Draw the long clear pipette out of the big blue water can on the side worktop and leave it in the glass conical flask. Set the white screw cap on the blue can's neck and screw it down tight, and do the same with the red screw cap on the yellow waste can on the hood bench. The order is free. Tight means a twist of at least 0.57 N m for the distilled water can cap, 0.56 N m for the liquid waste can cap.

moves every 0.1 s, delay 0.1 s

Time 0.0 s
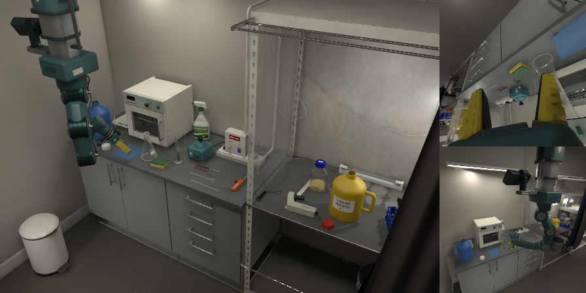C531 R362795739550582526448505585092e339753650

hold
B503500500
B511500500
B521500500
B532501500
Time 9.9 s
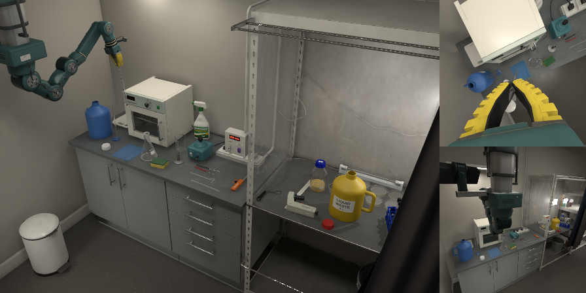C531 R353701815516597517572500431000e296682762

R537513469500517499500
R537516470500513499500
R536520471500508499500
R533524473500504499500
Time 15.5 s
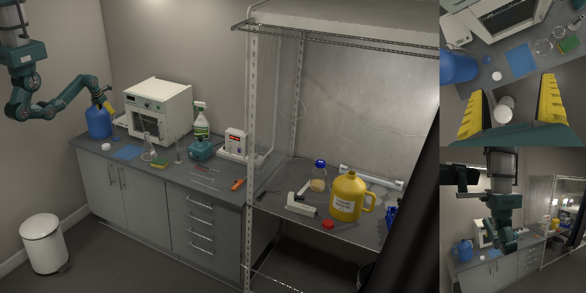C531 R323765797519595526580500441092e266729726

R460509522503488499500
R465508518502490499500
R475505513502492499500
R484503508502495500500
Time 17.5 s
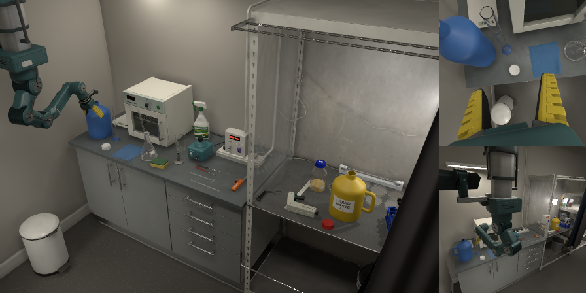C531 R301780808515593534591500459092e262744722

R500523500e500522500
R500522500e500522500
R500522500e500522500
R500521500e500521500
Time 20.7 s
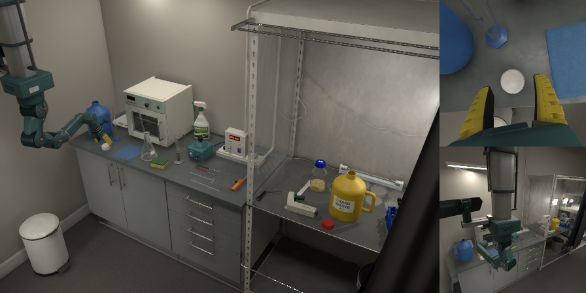C531 R306834819515593534592500460074e264778732

R502518506
R501510504
R500503501
hold
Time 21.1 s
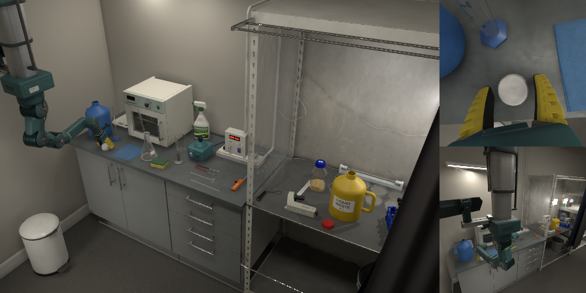C531 R306840821515593534592500460074e265778734

R500500500500500500460
R500500500500500500460
R500500500500500500460
R500500499500500500460
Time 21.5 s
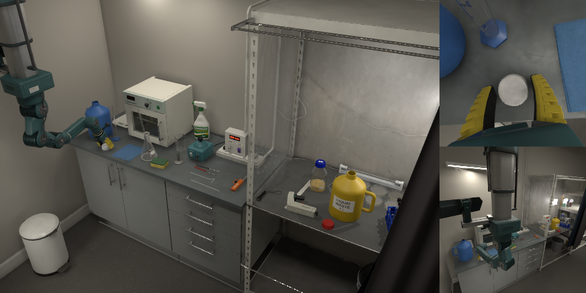C531 R306840821515593534592500460055e265778734

R500500500500500500490
R500501500500500500490
R500501500500500500490
R500501500500500500490
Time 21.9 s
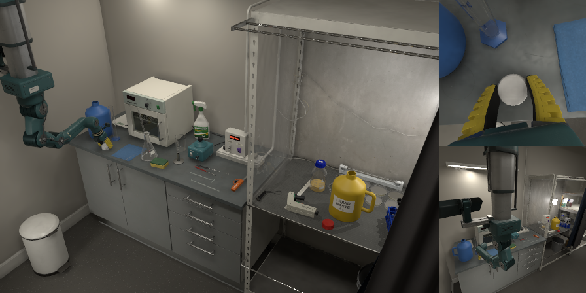C531 R306840821515593534592500460053e265778734

hold
hold
hold
hold
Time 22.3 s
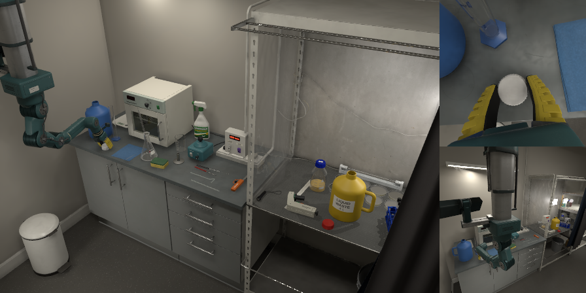C531 R306840821515593534592500460053e265778734

R500490499500496500500
R500478499500492500500
R501465499500489501500
R501456499500486501500
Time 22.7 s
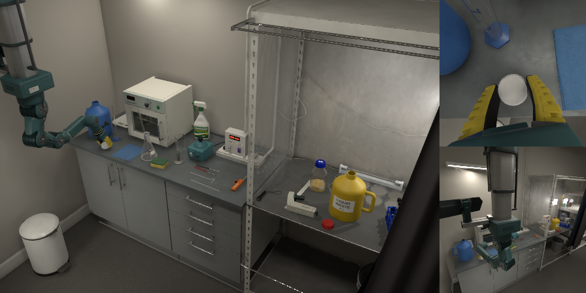C531 R306834820513593535595500467053e265777733

R501450498500484500500
R501448498499483500500
R501447498499482500500
R501445499500482500500
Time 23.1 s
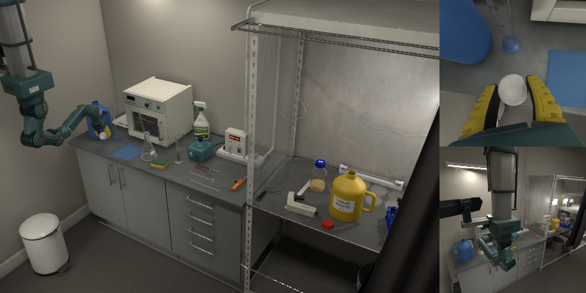C531 R306815819505593537599500487053e266773733

R500446499499481501500
R500447500499479501500
R498449505500478500500
R496453509500477500500
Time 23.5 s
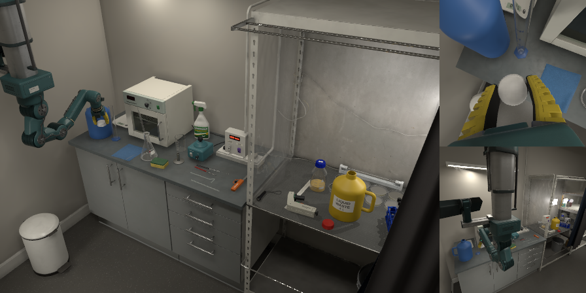C531 R306792819494593537599500516053e270765739

R493458516499477500500
R490463522499477500500
R485469531500477500500
R483476539500478500500
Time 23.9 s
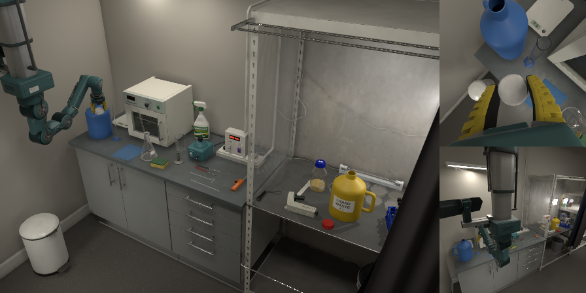C531 R302772827481593531585500553053e276751755

R481485545501479500500
R479492547501481500500
R478499548501481500500
R479501548501482500500
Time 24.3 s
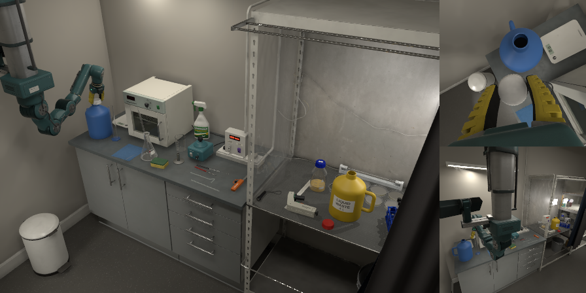C531 R295767843472593524567501574053e277741768

R482502543502484500500
R484502537502487499500
R488503528501490499500
R492502521501493499500
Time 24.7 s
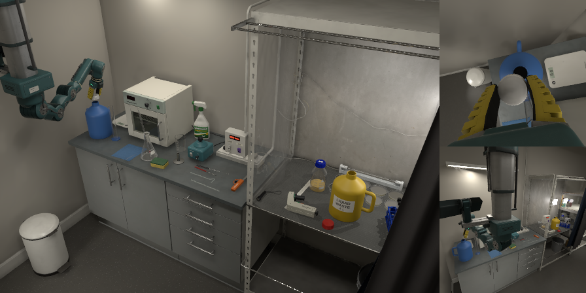C531 R286767863466593516545501590053e276722786

R495502513502496500500
hold
hold
R501501501500500499500
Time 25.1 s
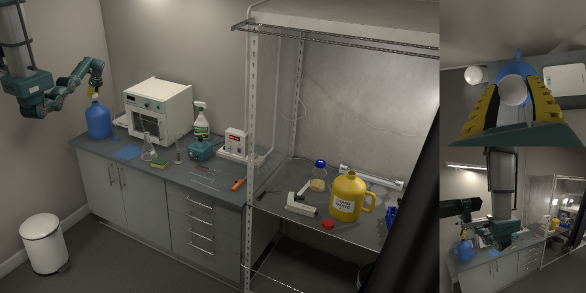C531 R284768867465593515539500592053e275719789

hold
hold
R500502500
R500509500
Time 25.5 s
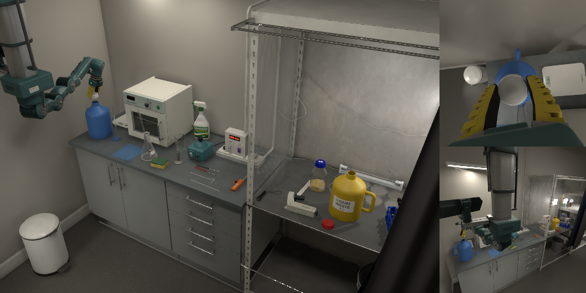C531 R284768867466593515539500592053e275719789

R500516500
R500519500
R501518501
R500515501
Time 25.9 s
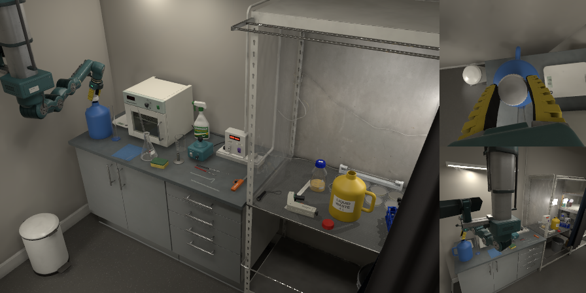C531 R284773867466593515539500592053e275722789

R500512500
R500509500
R500510499
R500510499
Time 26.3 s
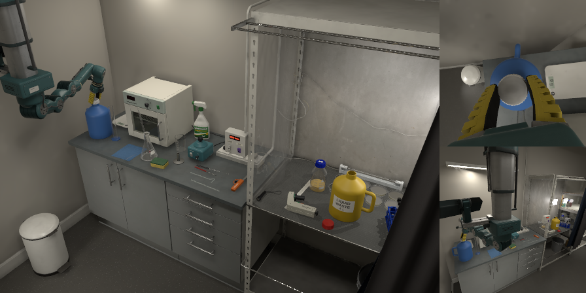C531 R284779867466593515539500592053e275725789

R500509500
R499506500
hold
hold
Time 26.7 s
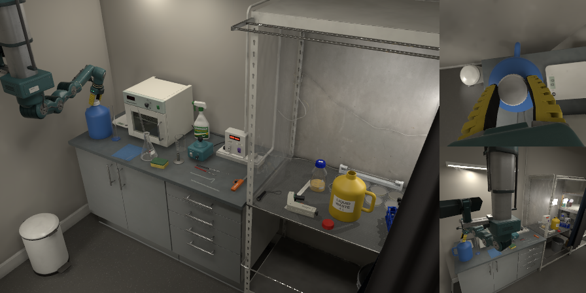C531 R284781867466593515539499592053e275726789

R499506500499506500500
R499507500499514500500
R500507500499522500500
R500507500499528500500e492529485
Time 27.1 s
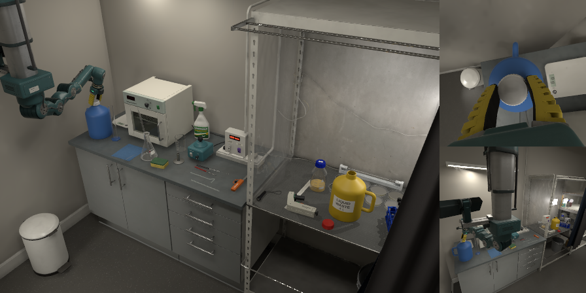C531 R284781868468593518548500588053e274729787

R500507500499530500500
R500507500499531501500
R500507500499531501500
R500507500499531500500
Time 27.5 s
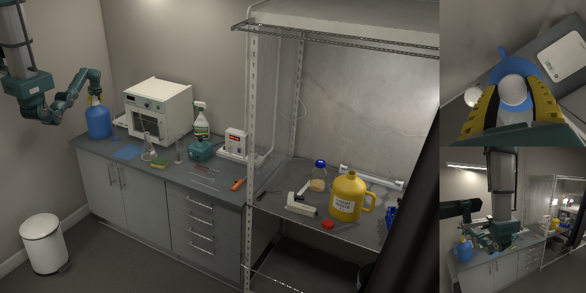C531 R284781868480593531584500555053e270741779

R500507500499531500500
R500507500500531501500
R500507500500531501500
R500507500499531500500
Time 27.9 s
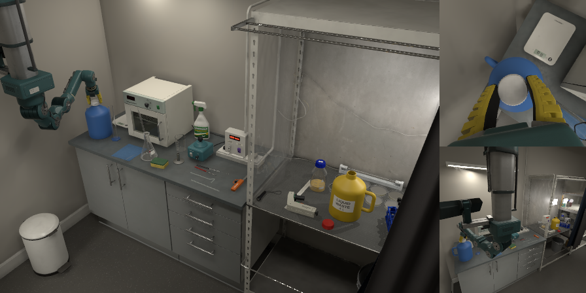C531 R285781868496593537599500512053e265746776

R500507499499531500500
R500507499500531501500
R501507499500531501500
R500507499499531500500
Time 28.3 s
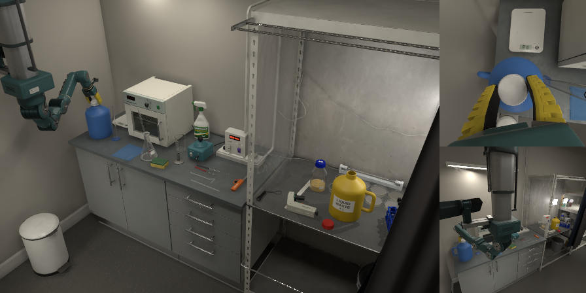C531 R285782868513593535594500467053e261746777

R500507499499531500500
R500507499500531501500
R500507499500531501500
R500507499500530500500
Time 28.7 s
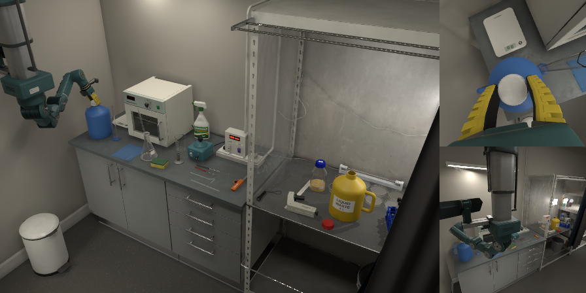C531 R285782867527593526570500429053e257742781

R500507499500524500500
R500507499500517501500
R500507499500510501500
hold
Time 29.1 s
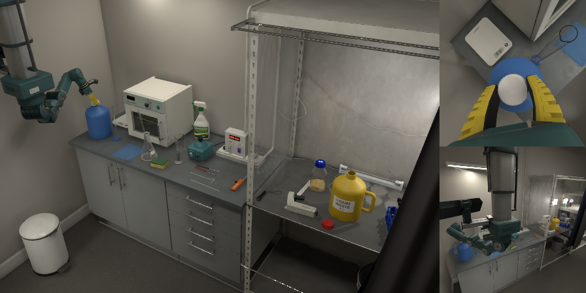C531 R285782867534593516544499410053e256738785

hold
R500504500500500500522
R500501501
hold
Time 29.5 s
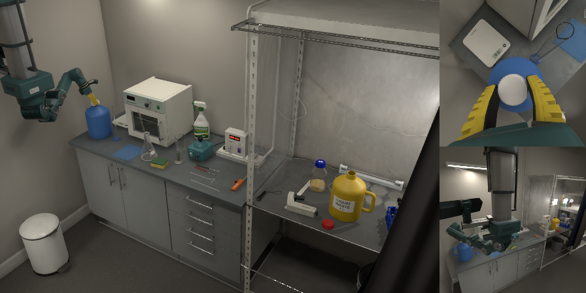C531 R285782867534593515543499410056e256738785

R500498501501499500500
R500500500501490500500
R500501501500478500500
R500501501500465500500
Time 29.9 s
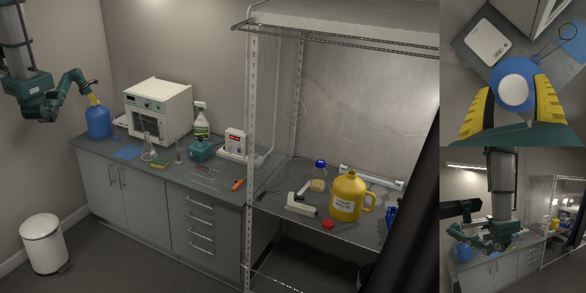C531 R285782868533593518549500413074e256739784

R499500501500455500500
R499501500500450500500
R499501501500449500500
R499501501500449500500
